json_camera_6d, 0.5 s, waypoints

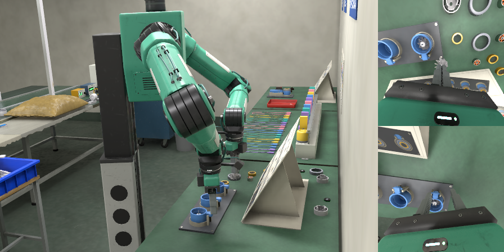R 78 259 1342, 8 96 27, -1 27 -96, 49. L 177 168 1601, 4 97 25, 61 -22 76, 2. Base. Camera 684, -5 -96 -26
{"right": {"position": [0.078, 0.259, 1.342], "rotation": [0.997, -0.071, -0.034, -0.014, 0.270, -0.963], "gripper": 0.049}, "left": {"position": [0.177, 0.168, 1.601], "rotation": [-0.791, -0.120, 0.600, 0.610, -0.223, 0.760], "gripper": 0.002}, "base": [0.000, 0.000, 0.000]}

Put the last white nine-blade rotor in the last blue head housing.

{"right": {"position": [0.253, 0.305, 1.263], "rotation": [0.942, 0.130, -0.311, -0.335, 0.263, -0.905], "gripper": 0.061}, "left": {"position": [0.067, 0.195, 1.498], "rotation": [-0.767, -0.133, 0.628, 0.641, -0.221, 0.735], "gripper": 0.000}, "base": [0.000, 0.000, 0.000]}
